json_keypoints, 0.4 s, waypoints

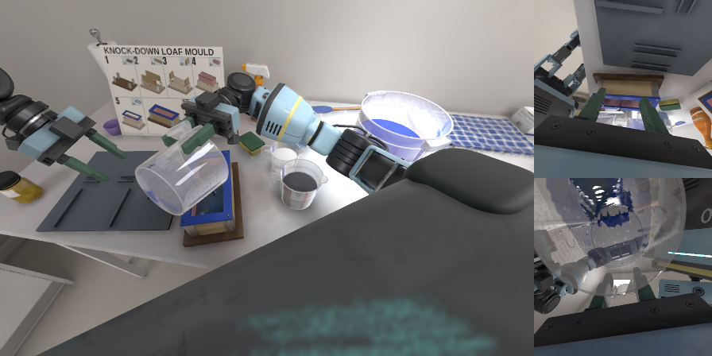R 432 -5 269, -61 79 2, -79 -61 0, 35. L 541 160 178, -28 -45 -85, 84 -54 1, 59. Base. Head -26 52. Camera 121 -33 503, 56 -27 -78, -44 -90 0
{"right": {"points": [504.3, -99.9, 266.6, 453.5, 12.2, 269.3, 409.6, -21.3, 269.4]}, "left": {"points": [574.8, 213.9, 279.4, 574.7, 138.5, 178.0, 508.0, 180.8, 177.4]}, "base": [0.0, 0.0, 0.000], "head": [-0.450, 0.902]}

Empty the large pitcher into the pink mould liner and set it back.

{"right": {"points": [508.1, -105.1, 262.9, 453.5, 4.0, 269.7, 417.4, -23.6, 269.8]}, "left": {"points": [574.8, 213.8, 279.3, 574.7, 138.4, 177.9, 508.0, 180.7, 177.3]}, "base": [0.0, -0.1, 0.000], "head": [-0.449, 0.902]}
